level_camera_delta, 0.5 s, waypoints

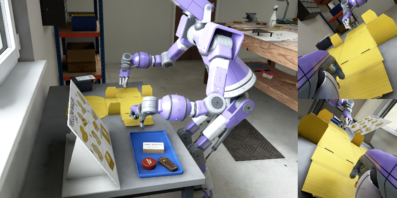R -135 643 1704, -2 96 -29, -5 -29 -96, 30, tips 15 14 108, 16 77 108, 7 43 74, -10 40 66. L -39 644 1236, -13 96 25, 43 28 -86, 30, tips 16 -15 108, 16 -77 107, 6 -43 74, -10 -40 66. Base. Camera 655, 1 39 92, 100 -2 0

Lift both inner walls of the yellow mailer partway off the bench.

R503469490472500501494t502505498i500500500m500500499r500500500 L499469510525500512495t502496498m500500500r500500500 B500500500
